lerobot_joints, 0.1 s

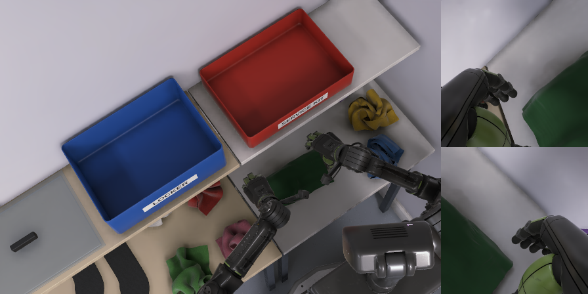R joints 12 32 -26 120 15 -75 30, 458 -183 55, 10 1 -99, 99 13 10, 78, tips 15 0 124, 21 92 126, 4 94 125, -12 94 122, -27 93 108. L joints 42 26 -68 113 11 -83 64, 459 38 58, 10 -1 -99, -98 14 -10, 73, tips 15 -4 125, 21 -91 126, 4 -94 125, -12 -95 122, -27 -90 109. Torso joints 428. Base. Camera -57 321 1932, 36 -13 -92, -55 -83 -10
{"right_j1.pos": 11.9, "right_j2.pos": 31.9, "right_j3.pos": -25.9, "right_j4.pos": 120.2, "right_j5.pos": 14.8, "right_j6.pos": -75.2, "right_j7.pos": 30.4, "right_grip.pos": 81, "right_thumb_x.pos": 15.2, "right_thumb_y.pos": 0.3, "right_thumb_z.pos": 124.3, "right_index_x.pos": 21.0, "right_index_y.pos": 92.3, "right_index_z.pos": 125.6, "right_middle_x.pos": 4.0, "right_middle_y.pos": 94.0, "right_middle_z.pos": 125.0, "right_ring_x.pos": -12.4, "right_ring_y.pos": 94.5, "right_ring_z.pos": 121.9, "right_little_x.pos": -27.1, "right_little_y.pos": 93.2, "right_little_z.pos": 107.7, "left_j1.pos": 41.8, "left_j2.pos": 26.4, "left_j3.pos": -67.9, "left_j4.pos": 113.1, "left_j5.pos": 10.6, "left_j6.pos": -83.1, "left_j7.pos": 63.7, "left_grip.pos": 76, "left_thumb_x.pos": 15.1, "left_thumb_y.pos": -4.4, "left_thumb_z.pos": 124.8, "left_index_x.pos": 20.6, "left_index_y.pos": -91.2, "left_index_z.pos": 125.6, "left_middle_x.pos": 3.8, "left_middle_y.pos": -93.7, "left_middle_z.pos": 125.3, "left_ring_x.pos": -12.4, "left_ring_y.pos": -94.7, "left_ring_z.pos": 121.9, "left_little_x.pos": -27.1, "left_little_y.pos": -89.8, "left_little_z.pos": 109.0, "t1.pos": 428.0, "forward.pos": 0.0, "left.pos": 0.0, "turn_left.pos": 0.0}

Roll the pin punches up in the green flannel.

{"right_j1.pos": 11.9, "right_j2.pos": 31.9, "right_j3.pos": -25.9, "right_j4.pos": 120.2, "right_j5.pos": 14.8, "right_j6.pos": -75.2, "right_j7.pos": 30.4, "right_grip.pos": 58, "right_thumb_x.pos": 15.2, "right_thumb_y.pos": 13.5, "right_thumb_z.pos": 124.3, "right_index_x.pos": 21.0, "right_index_y.pos": 80.7, "right_index_z.pos": 125.5, "right_middle_x.pos": 4.0, "right_middle_y.pos": 81.2, "right_middle_z.pos": 125.0, "right_ring_x.pos": -12.4, "right_ring_y.pos": 83.2, "right_ring_z.pos": 121.9, "right_little_x.pos": -27.7, "right_little_y.pos": 81.2, "right_little_z.pos": 109.2, "left_j1.pos": 41.8, "left_j2.pos": 26.4, "left_j3.pos": -67.9, "left_j4.pos": 113.1, "left_j5.pos": 10.6, "left_j6.pos": -83.1, "left_j7.pos": 63.7, "left_grip.pos": 56, "left_thumb_x.pos": 15.1, "left_thumb_y.pos": -15.8, "left_thumb_z.pos": 124.8, "left_index_x.pos": 20.6, "left_index_y.pos": -80.8, "left_index_z.pos": 125.6, "left_middle_x.pos": 3.8, "left_middle_y.pos": -81.4, "left_middle_z.pos": 125.4, "left_ring_x.pos": -12.4, "left_ring_y.pos": -83.3, "left_ring_z.pos": 121.8, "left_little_x.pos": -27.6, "left_little_y.pos": -78.2, "left_little_z.pos": 109.6, "t1.pos": 428.0, "forward.pos": 0.0, "left.pos": -0.1, "turn_left.pos": 0.0}
